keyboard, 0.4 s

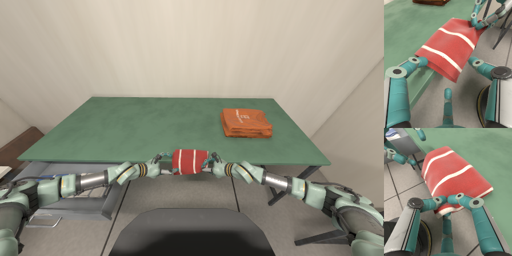R 69 637 386, -67 58 47, 73 41 54, 5, tips 0 -11 143, 9 2 142, -10 3 142. L -118 629 385, 69 54 48, 69 -31 -66, 89, tips 0 53 147, 46 -26 147, -46 -26 146. Base. Head 0 42. Camera 1463, 0 67 74, 100 0 0

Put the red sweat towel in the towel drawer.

R> z18 L> a2 f11 w8 i3 e1 j1 z18 thumb 0 9 0 index 8 -5 0 middle -8 -5 0
